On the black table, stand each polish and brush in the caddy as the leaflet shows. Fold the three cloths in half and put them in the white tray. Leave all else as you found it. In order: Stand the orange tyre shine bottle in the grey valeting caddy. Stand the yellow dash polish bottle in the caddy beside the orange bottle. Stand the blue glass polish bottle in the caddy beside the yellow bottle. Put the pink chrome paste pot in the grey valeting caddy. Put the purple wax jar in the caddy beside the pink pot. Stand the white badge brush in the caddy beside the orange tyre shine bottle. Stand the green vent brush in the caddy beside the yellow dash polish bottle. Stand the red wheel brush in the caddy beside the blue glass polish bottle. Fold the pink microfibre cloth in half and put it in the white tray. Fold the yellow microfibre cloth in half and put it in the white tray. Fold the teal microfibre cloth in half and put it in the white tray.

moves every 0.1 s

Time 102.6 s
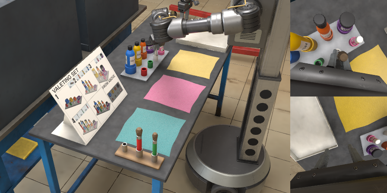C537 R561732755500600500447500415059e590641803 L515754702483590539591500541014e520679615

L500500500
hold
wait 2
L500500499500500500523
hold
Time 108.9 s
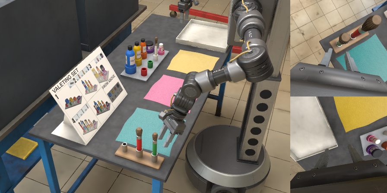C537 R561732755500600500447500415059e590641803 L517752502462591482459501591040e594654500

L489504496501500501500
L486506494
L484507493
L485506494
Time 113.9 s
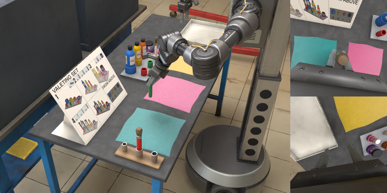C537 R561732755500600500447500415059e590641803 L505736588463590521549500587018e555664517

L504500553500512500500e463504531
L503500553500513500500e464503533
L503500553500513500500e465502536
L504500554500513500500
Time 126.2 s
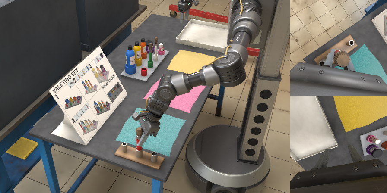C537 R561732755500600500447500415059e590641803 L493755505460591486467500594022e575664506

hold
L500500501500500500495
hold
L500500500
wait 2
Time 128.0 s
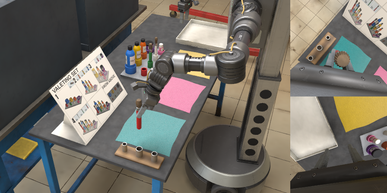C537 R561732755500600500447500415059e590641803 L492736531457591499497500600022e575660506

L501499555500516500500
L502499554500516500500
L502499554500516500500e480504509
L502499554500515500500
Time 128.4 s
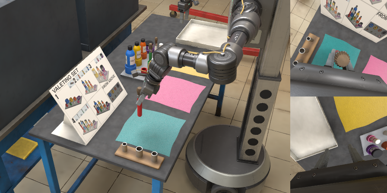C537 R561732755500600500447500415059e590641803 L493736553458591508519501598022e568663509

L503499554500513500500
L504500555501513500500
L504500554501512500500
L504500553500512500500
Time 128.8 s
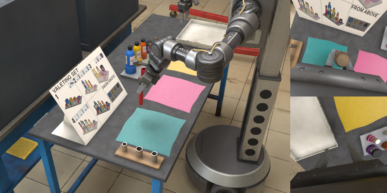C537 R561732755500600500447500415059e590641803 L494736574460590515536500593022e558666515

L505499554500512500500
L505499554500512500500
L505499555500512500500
L504500554500512500500
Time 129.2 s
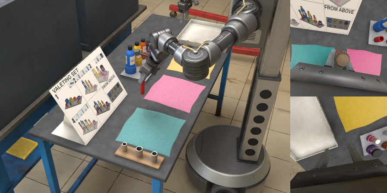C537 R561732755500600500447500415059e590641803 L496736595463590521551500586022e546669525

L504500553500512500500e470504533
L505500554500512500500e470502536
L504499554500512500500e470494538
L503500553500510500500e472495539
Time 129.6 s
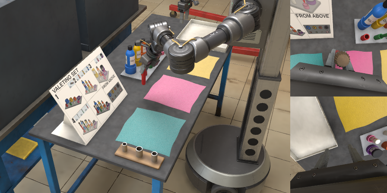C537 R561732755500600500447500415059e590641803 L497736616467590527564501577022e534670539

L502499553501507500500e474497543
L502500553e474493546
L501500552500502500500e475490548
L499499553500502500500
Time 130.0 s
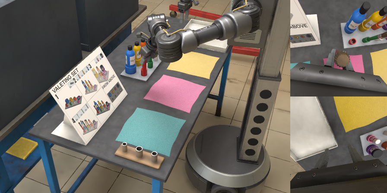C537 R561733755500600500447500415059e590641803 L498736637469590529569500572022e523667557

L499499553500502500500
L500500552500502500500
L500506545
L500512536501501500500
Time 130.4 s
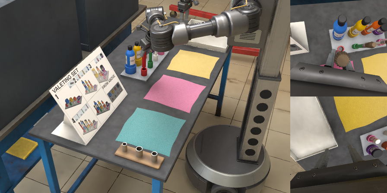C537 R561732755500600500447500415059e590641803 L497737657470591530571500571022e517668576

L500516521501501500500
L500515508
L500510500
hold
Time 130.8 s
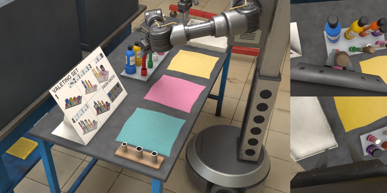C537 R561732755500600500447500415059e590641803 L497742663470590531571500570022e517672581

L500500500
hold
hold
hold
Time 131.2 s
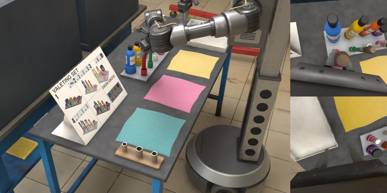C537 R561733755500600500447500415059e590641803 L497742663470590531572500570022e517673581

hold
L500500499
hold
L501501500
L501502500
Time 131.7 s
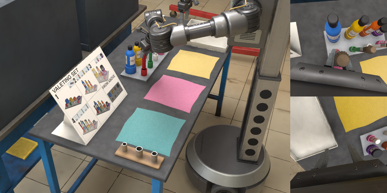C537 R561732755500600500447500415059e590641803 L497743663470590531572500570022e517673581

L501504500
L500505499
L500505500
L500505500
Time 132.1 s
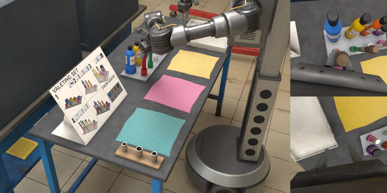C537 R561732755500600500447500415059e590641803 L497745662470590531572500570022e518674581

L500506500
L500506500
L500506499
L500505500
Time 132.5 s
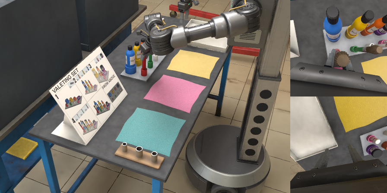C537 R561732755500600500447500415059e590641803 L497747662470590531572500570022e518676581

L500505500e500500501
L501505500
L501505500
L500506500
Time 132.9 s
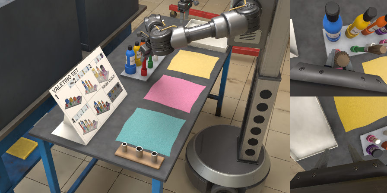C537 R561732755500600500447500415059e590641803 L497749662470590531571500570022e518676581

L500506500
L500506500
L500506500
L500505500
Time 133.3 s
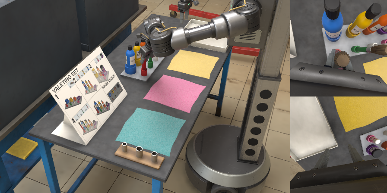C537 R561732755500600500447500415059e590641803 L497752663470590531572500570022e518678581

L500505499
L500505499
L500505500
hold
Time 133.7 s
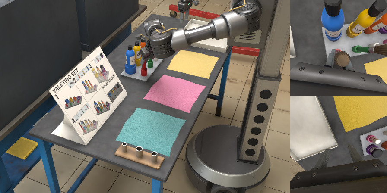C537 R561732755500600500447500415059e590641803 L497754662470590531571500570022e519679581

L501502500
L500500500
hold
L500500500
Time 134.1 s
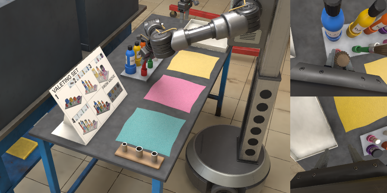C537 R561732755500600500447500415059e590641803 L497754662470590531572500570022e519680581

hold
hold
hold
L501500500500500500525
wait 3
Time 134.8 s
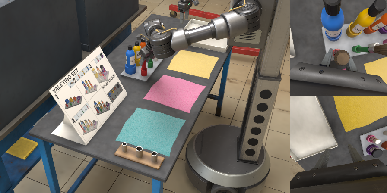C537 R561732755500600500447500415059e590641803 L497754662470590531572500570044e519680581

hold
hold
hold
hold
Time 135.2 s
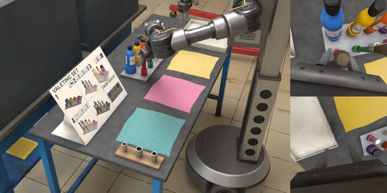C537 R561732755500600500447500415059e590641803 L497754662470590531572500570047e519680581

hold
hold
hold
hold
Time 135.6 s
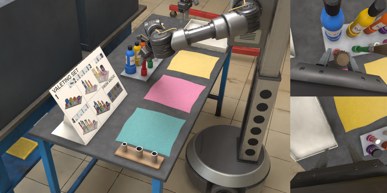C537 R561732755500600500447500415059e590641803 L497754662470590531572500570047e519680581

hold
hold
R500500495500502500500 L503497496
R501501488500505500500 L508495492
R501502476500509500500 L514490484
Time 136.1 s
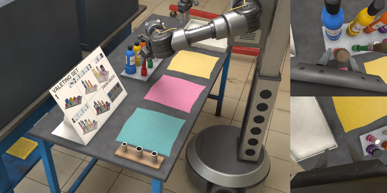C537 R561733753500600500444500417059e589641802 L499753661470590531571500570047e519679579

R501503467500512500500 L519488478
R501504460500514500500 L521489474499502500500
R502505456500516500500 L520493472498504500500
R502505455500517500500e458499463 L516498475496509499500
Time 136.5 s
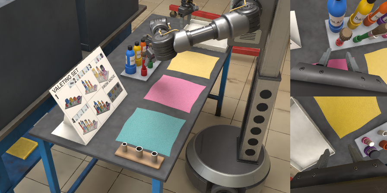C537 R562734739500600500430500428059e575642793 L506749652470591531573501568047e520677571

R502505455500517500500e459498459 L513503480495513499503
R501505454500518500500 L511506481494516499500
R501505454500518500500 L511508479493517499504
R501505454499517500500 L511507477493517499500
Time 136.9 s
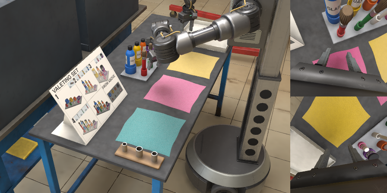C537 R562736721500600501415500447059e560642775 L511750644477593529585505553051e522676564

R501507454499517500500 L511507477493517499500
R500508455500518500500 L511508477494516499500
R498510456500518500500 L511508477494516499500
R497511456500517500500e480510452 L511508476494516499503
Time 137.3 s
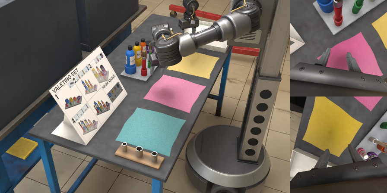C537 R562739703500600500405500468059e549645756 L515753635485596525595507532051e524676558

R496512456499517500500e484510455 L511507476493516499500
R496514457499517500500e487511454 L511507477493516499500
R495516458500517500500e489514456 L511507477493516499500
R494517458500517500500 L510508477494517499500
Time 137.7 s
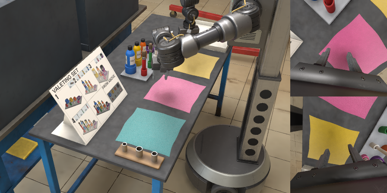C537 R561744688500600500401500488059e543649738 L519756627490598520599508512054e526675554

R493518458500517500500 L510508476494517499503e504496491
R492518459499516500500 L510508476494516499500e503494493
R492519459499516501500 L511507476493516499500e501491494
R492519460500516501500 L511507477493516499500
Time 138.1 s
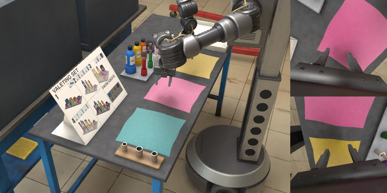C537 R557752670500600500401500513059e541657722 L524760616495599512599506486057e527673550

R492520460500517501500 L510507477493516499503
R492520460500517500500 L509507478494516499500e501494497
R492520462499516500500 L508507481494516499500e498491501
R493520468499514500500 L507510484494514499500e498496501
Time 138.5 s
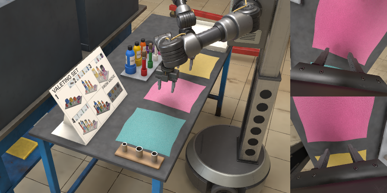C537 R554760654500600500407500536059e543665708 L527762607498600504593503465060e528671549

R495523476500511500500 L507514485495512499500e501504500
R497528484500507501500 L506523488e504512498
R498531490 L504530491
R499527496 L502527495500500500500
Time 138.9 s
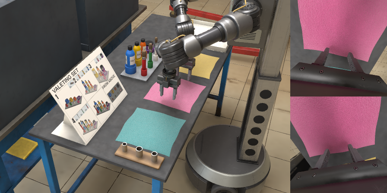C537 R552771647500600501411500546059e546674700 L529771603500600500589500455060e529674548

R500519499e504518500 L500519499
R500509501 L500509501
hold
hold
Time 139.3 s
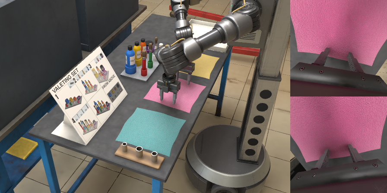C537 R552776647500600500411500545059e547678700 L529776602500600500589500455060e529678548

hold
hold
R500501500 L500501500
R500504500500500499500 L500503500
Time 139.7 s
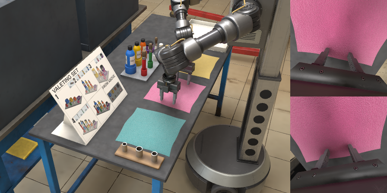C537 R552776647500600500411499545059e547678700 L529776602500600500589500455060e530678548

R500505500 L500505500
R500504500 L500504500
R500503500 L500503500
R501503500 L500503500
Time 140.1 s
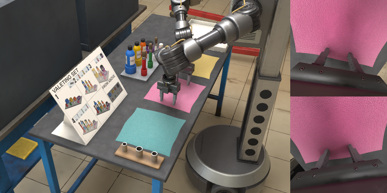C537 R552777647500600500411500545059e547679700 L530777602500600500589500455060e530679549

hold
L500502500500500499500
hold
hold
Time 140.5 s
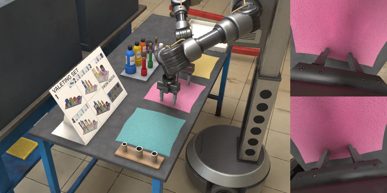C537 R552777647500600500411500545059e547679700 L530777602500600500589500455060e530679549

hold
L500502500500500500500
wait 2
R500503500499500500494 L500502500500500500493
hold
R500502500 L500502500500500500493
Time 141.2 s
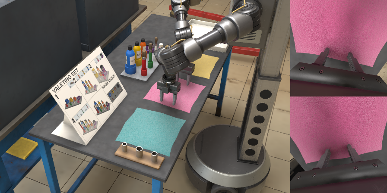C537 R552777647500600500411500545054e547680700 L530777602500600500589500455060e530679549

hold
R500502500500500499492 L500502500500500499493
hold
R501503500
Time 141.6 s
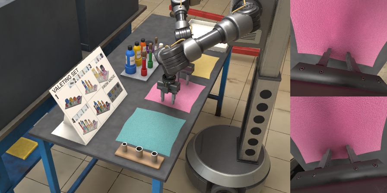C537 R552777647500600500411500545046e547680700 L529777602500600500589500455047e529679549

R501503500500500500500 L501502500500500500500
R501502500500500500495 L501503500500500500494
hold
R500502500500500500492 L500502500500500499492
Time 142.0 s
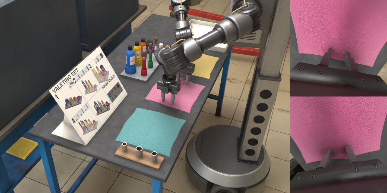C537 R552777647500600500411500545041e547680700 L529777602500600500589500455042e529679549

R500503501
R500503501500500499494 L500502500500500500494
hold
R500502500500500500493 L501502499500500500493
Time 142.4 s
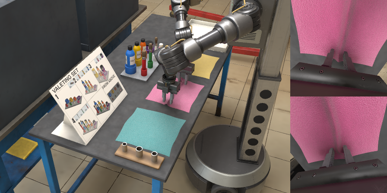C537 R552777647501600500411501545029e547680700 L529777602500600500589500455029e529679549

L501503499
R501503500500500500493 L501503499500500499493
L500502499
R500502500500500500493 L500502500500500500493
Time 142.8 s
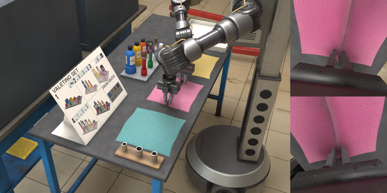C537 R552777647500600500411500545017e547680700 L530777602500600500589500455017e530679549

L500502500500500500500
R500503500500500500496 L501503499500500500497
hold
R500502501 L500502499
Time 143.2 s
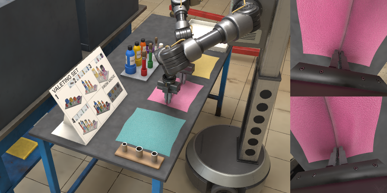C537 R552777647500600500411500545005e547680700 L529777602499600500589500455006e530679549

L500502500500500499495
hold
R500503500 L500503500
hold
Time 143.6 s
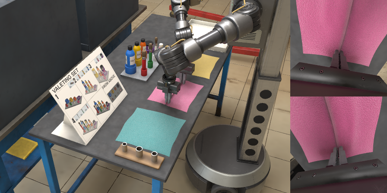C537 R552777647500600500411500545005e547680700 L530777602500600500589500455003e530679549

L500502500
hold
R500502500
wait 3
R500503501 L500503500
hold
L500502500
hold
R500502500
hold
hold
R500503501 L500503500
hold
L500502500
R500502500
hold
R500503501
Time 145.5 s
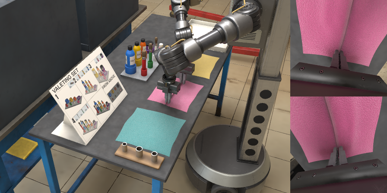C537 R552777647500600500411500545005e547680700 L530777602500600500589500455003e530679549

hold
hold
R500502500 L500503500
hold
hold
R500503501 L500502500
hold
hold
hold
R500502501
L500503500
hold
R500503500 L500502500
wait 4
R500502501 L500503500
hold
L500502500
R500503500
hold
hold
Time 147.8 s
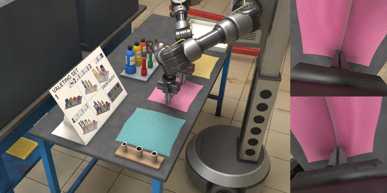C537 R552777647500600500411500545005e547680700 L530777602500600500589500455003e530679549

hold
R500502501 L500503500
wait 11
R500503500500501499508
hold
hold
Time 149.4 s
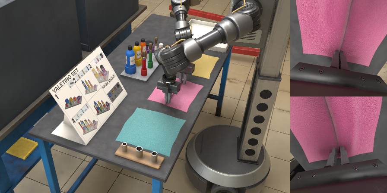C537 R552777647501600500411501546012e547680700 L530777602500600500589500455003e530679549

R500502501500500500500
R500503501500500500494
R500503501500500500494
R500503501500500500494
hold
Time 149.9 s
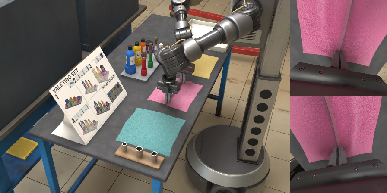C537 R552777647500600500411500546005e547680700 L530777602500600500589500455003e530679549

R500502501
hold
R500503501
hold
hold
hold
hold
hold
R500502501
hold
R500503501
hold
hold
hold
hold
hold
hold
R500502501
hold
R500503501
hold
hold
hold
hold
hold
hold
R500502501
hold
R500503501
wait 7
R500502501
hold
R500503501
hold
hold
hold
hold
hold
hold
R500502501
hold
R500503501
hold
hold
R500500501 L500499500
